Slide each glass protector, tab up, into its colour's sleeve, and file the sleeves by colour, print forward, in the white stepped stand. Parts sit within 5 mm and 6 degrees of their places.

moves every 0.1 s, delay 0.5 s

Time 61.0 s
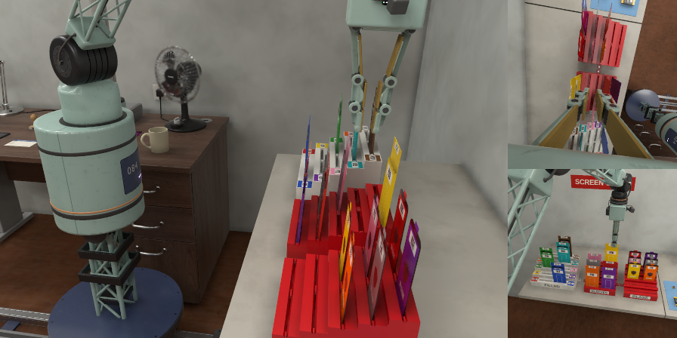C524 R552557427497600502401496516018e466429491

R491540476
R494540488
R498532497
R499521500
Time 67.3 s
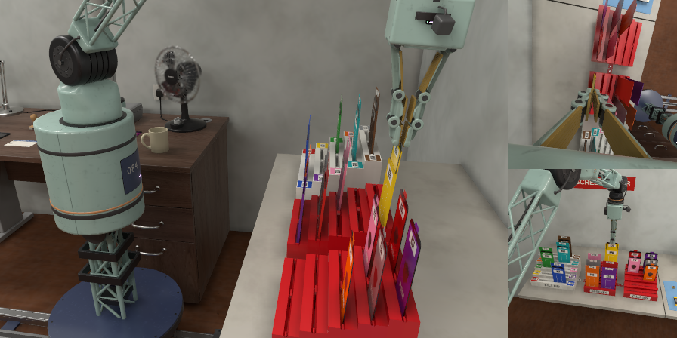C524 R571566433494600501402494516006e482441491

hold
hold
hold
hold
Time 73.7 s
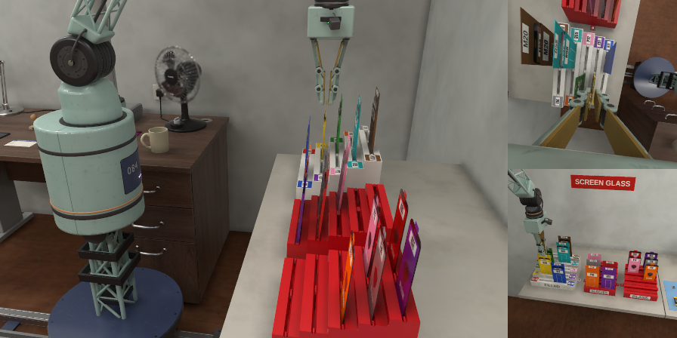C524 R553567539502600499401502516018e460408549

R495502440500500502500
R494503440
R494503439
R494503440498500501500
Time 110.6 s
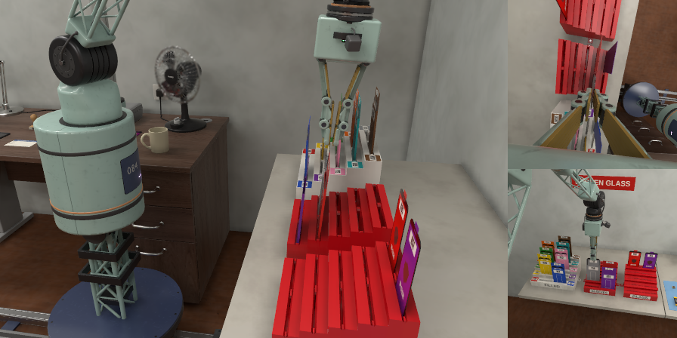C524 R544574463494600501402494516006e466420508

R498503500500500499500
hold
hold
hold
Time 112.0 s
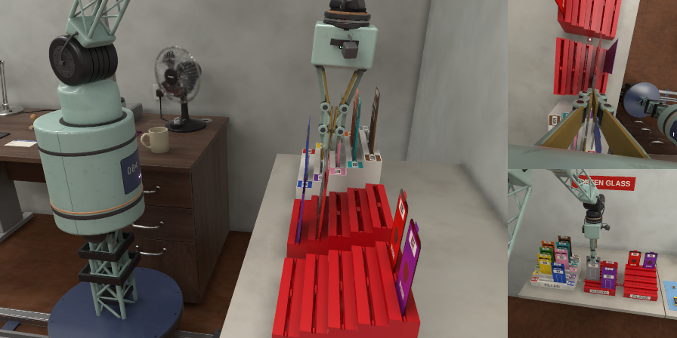C524 R543572463495600501402494516001e463418510

R518453529
R520458535
R523463539500500500500
R524468542500500499500
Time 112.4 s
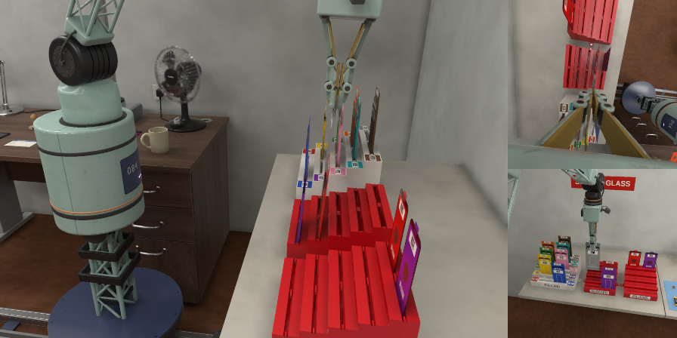C524 R547546467495600501401495517001e456411516

R524471545
R525476546501500499500
R526479548
R526481550502500498500
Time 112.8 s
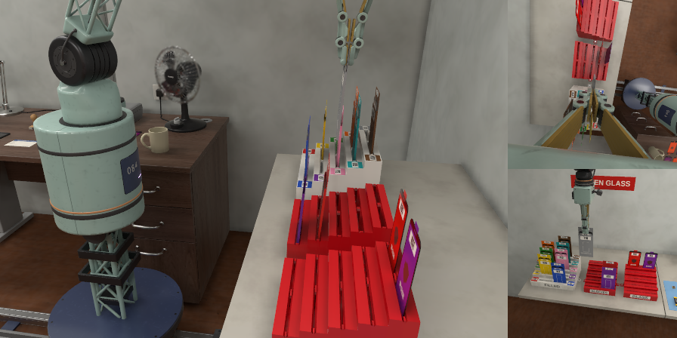C524 R554528480496600500401497517001e454408524

R526482550
R526483549501499498500
R526485549
R525491548501500499500
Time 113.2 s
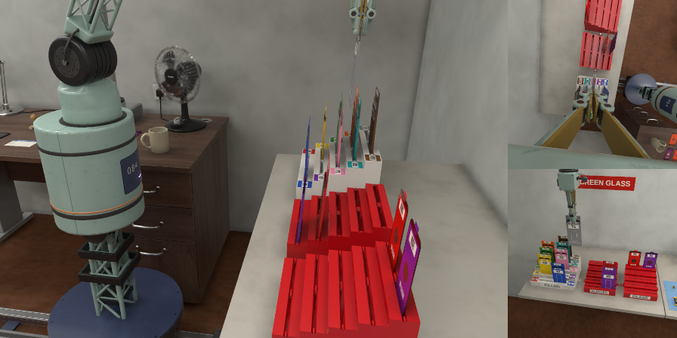C524 R565517499498600499401498517001e456408533

R524500544501500498500
R519516534
R513530523
R507544511
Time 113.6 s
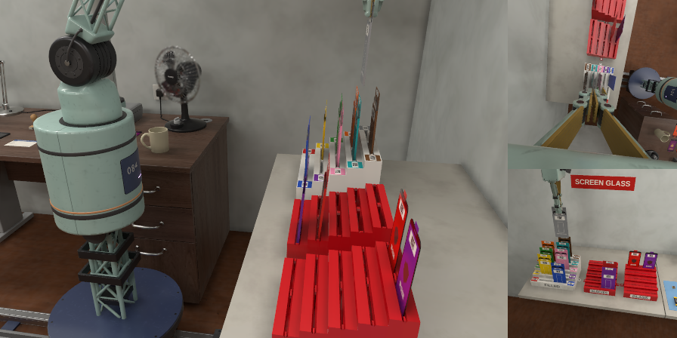C524 R575509519499600499401500516001e461409542

R503554504
R500558500
R500557498
R500552499
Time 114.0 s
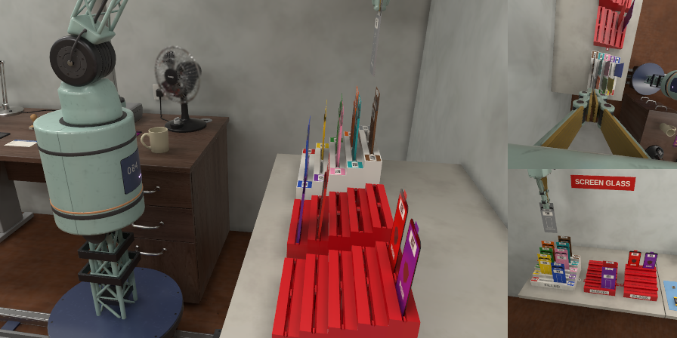C524 R582512533500600498401500516001e467412548

R500546499
R499534500
R499522500
R499511500
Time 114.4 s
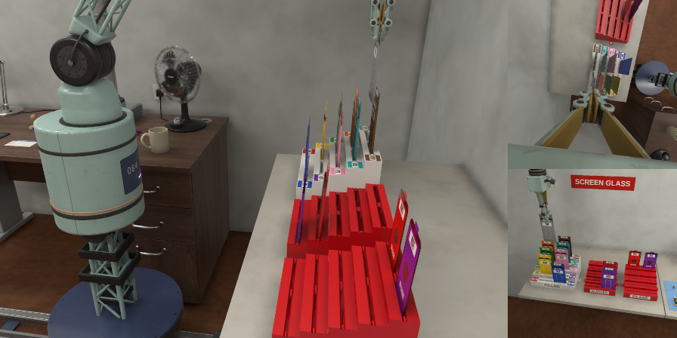C524 R584534535500600499401500516001e472416547

hold
R500500500
hold
hold
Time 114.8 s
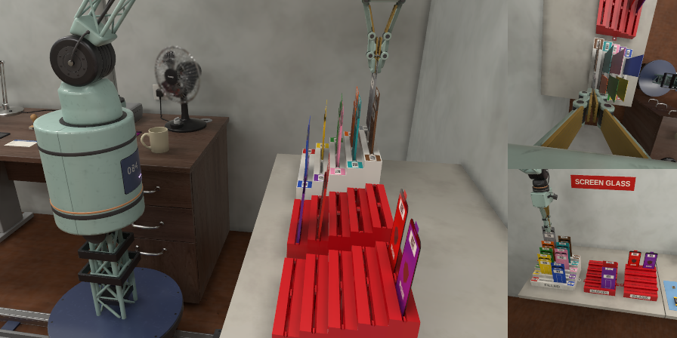C524 R584552535501600500401501516001e476419547

hold
R500507499
R500515499
R500523499
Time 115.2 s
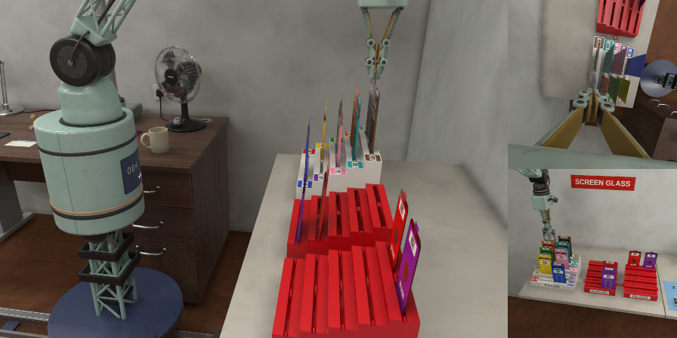C524 R584553535501600500401501516001e476419547

R500524500
R500518500
R500511500500500500510
R500504500500500500509
hold
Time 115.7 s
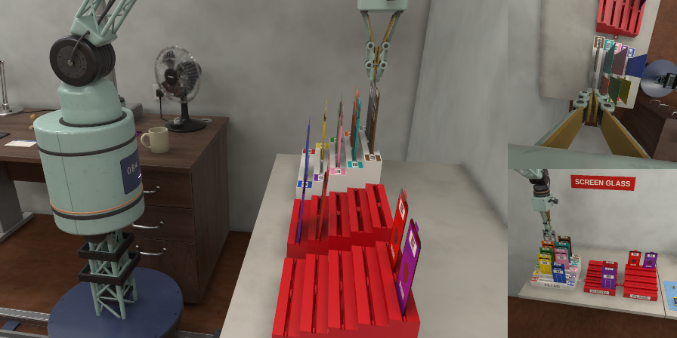C524 R584559535501600500401501516001e478421546

hold
hold
hold
hold
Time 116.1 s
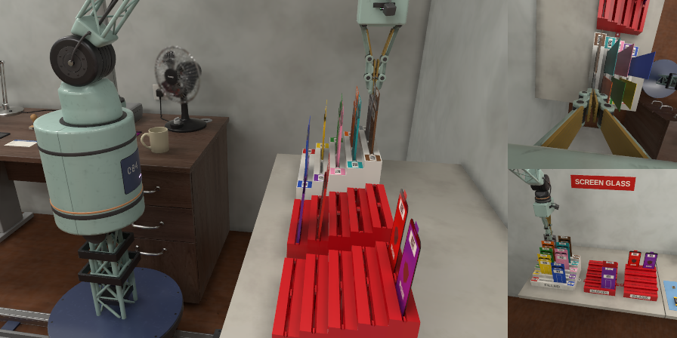C524 R584564535501600500401501516007e481423546

hold
hold
R500489500
R499477500500500500508
R499462499
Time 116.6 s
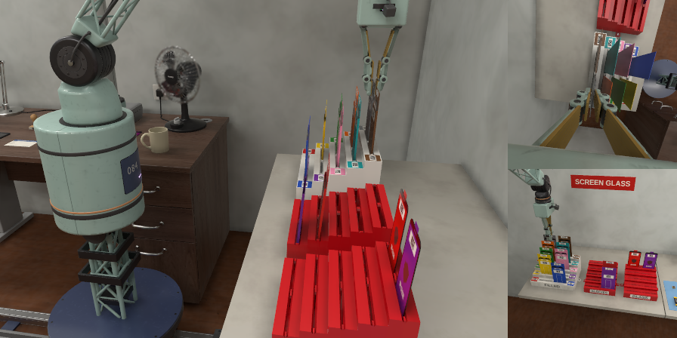C524 R584564535501600500401501516010e481423546

R499457496
R498461486
R495472474
R494488458
R492498446
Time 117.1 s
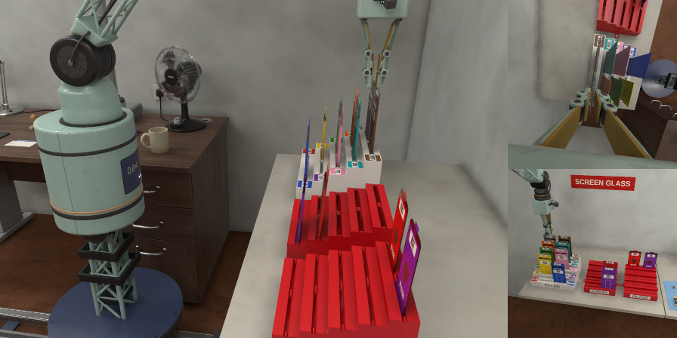C524 R584556535501600500401501516013e477420546

R491505441500500501500
R491507441
R491507441499500501500
R491507440499500502500
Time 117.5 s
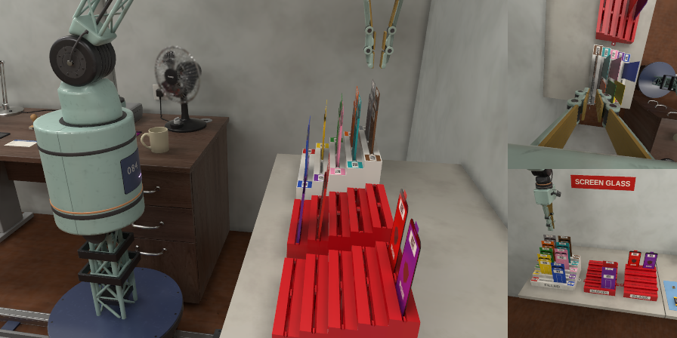C524 R582543522501600500401501516018e472417542

R492508441
R492508441
R490507442499500501500
R491507441
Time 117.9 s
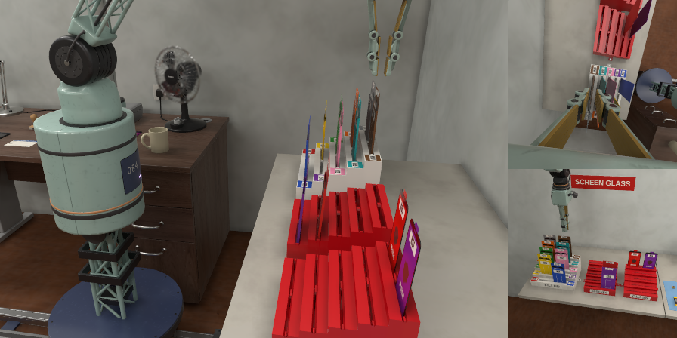C524 R579546500500600501401500516018e472419530

R492508441
R491507442498501501500
R491507442
R492507441498500501500
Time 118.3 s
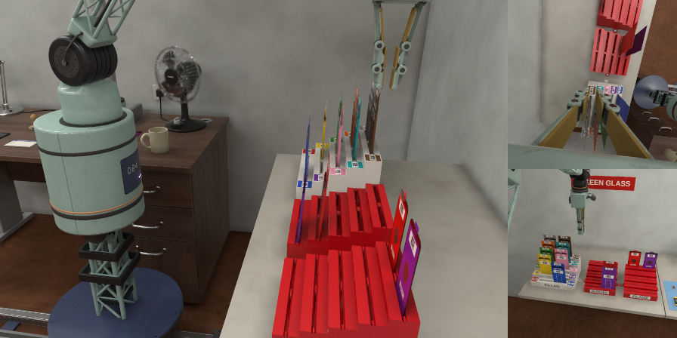C524 R574549473498600502401498516018e474423517

R491508441
R491508441499500501500
R491507442
R492507442
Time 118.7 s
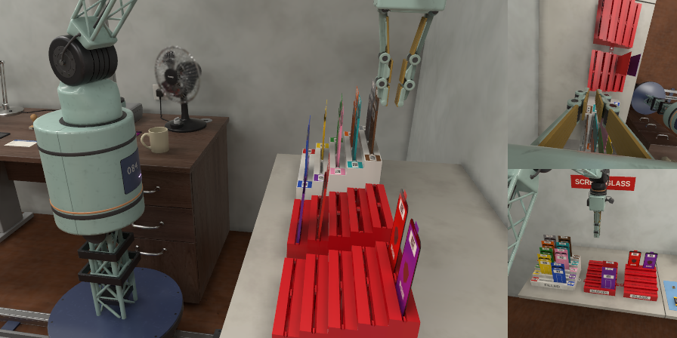C524 R571552449497600502401497517018e475429504

R492508442
R492510442
R492517448
R493525458
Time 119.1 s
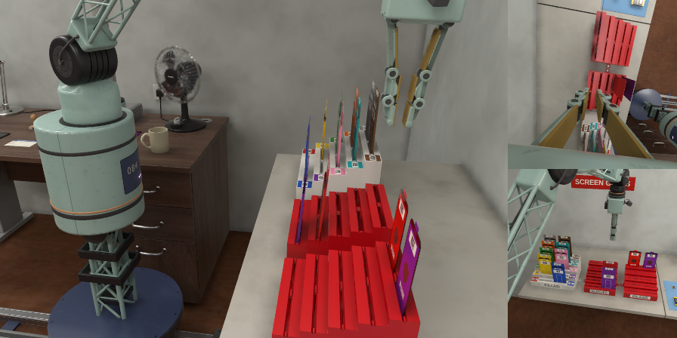C524 R567554424495600502401495516018e477439489

R495534474
R497538487
R499532497
R500523501
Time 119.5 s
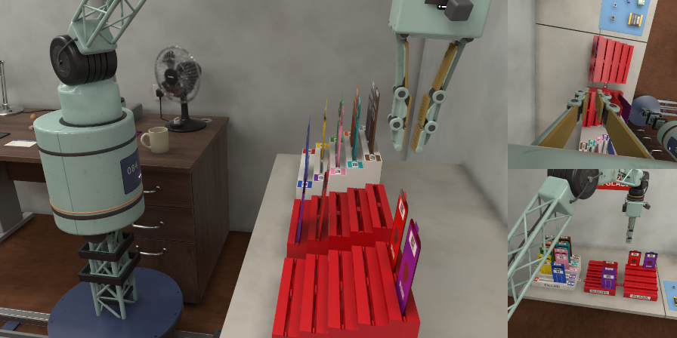C524 R564558404495600503401495516018e478450475

R500511502
R500503501
hold
hold
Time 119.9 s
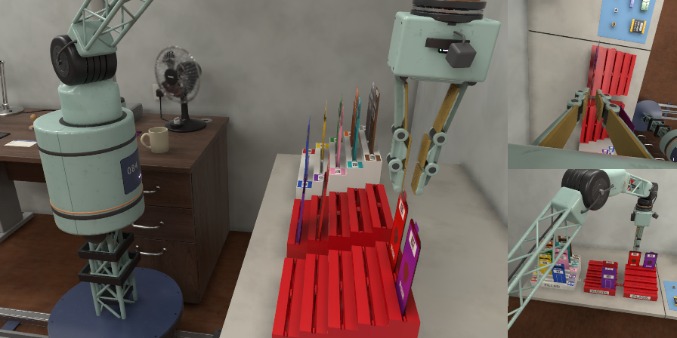C524 R562572396495600502401495516018e480457469

R500500500500500500482
hold
hold
hold
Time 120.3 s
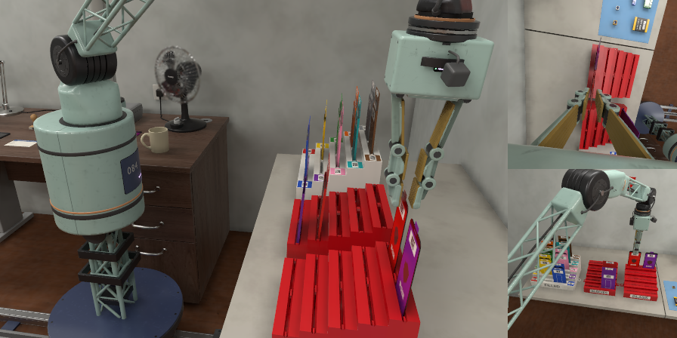C524 R562575397496600501401496517018e480457469

R501500500
hold
R501498500
R501490500
R502479500
